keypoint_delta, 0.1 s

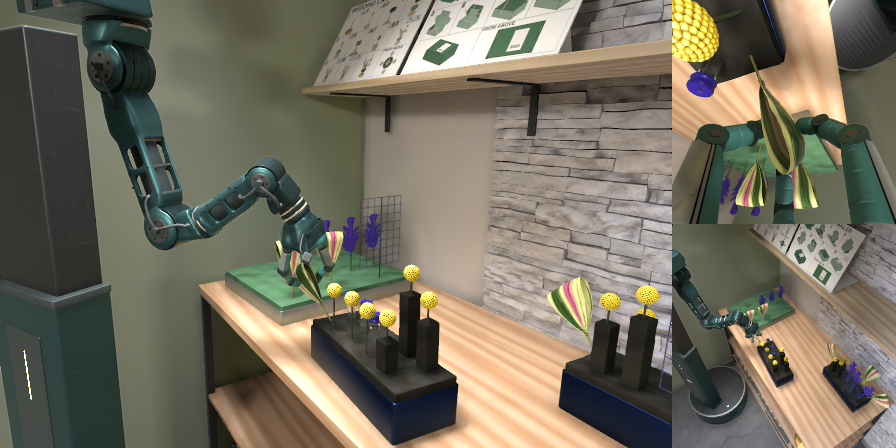R -62 320 954, 3 93 38, -93 -12 35, 28, tips 0 -21 150, 21 12 151, -18 10 150. Base. Camera 489, 0 21 98, 100 -1 0

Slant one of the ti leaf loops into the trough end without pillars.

R499499501504501498496500501t500499500i501500500m499501500 B500500500
